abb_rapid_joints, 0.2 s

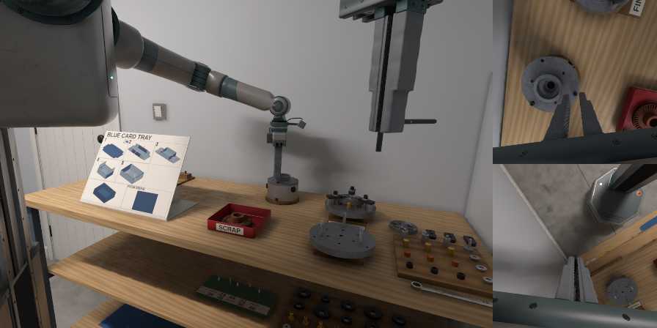R joints 115 71 -104 132 -78 92 -123, 426 -359 370, 0 0 -100, -6 100 0, 4. L joints 79 45 -99 83 84 -73 -165, 659 344 118, -1 0 -100, -41 -91 0, 18. Torso joints 897. Base. Camera 167 -599 390, 35 91 -21, 93 -36 1
T_ROB_R: MoveAbsJ [114.6,71.0,-104.2,132.3,-78.1,91.6,-123.3], vmax, fine, tool0;
T_ROB_R: g_MoveTo 4.4;
T_ROB_L: MoveAbsJ [78.7,45.4,-98.6,83.1,83.8,-72.6,-164.6], vmax, fine, tool0;
T_ROB_L: g_MoveTo 18.4;
Set_torso [896.7];
Set_base [0.0,0.0,0.0];

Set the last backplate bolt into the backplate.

T_ROB_R: MoveAbsJ [114.7,71.0,-104.1,132.4,-78.1,91.7,-123.1], vmax, fine, tool0;
T_ROB_R: g_MoveTo 0.0;
T_ROB_L: MoveAbsJ [80.2,52.1,-98.2,90.0,83.9,-74.3,-141.2], vmax, fine, tool0;
Set_base [-0.1,0.0,0.0];
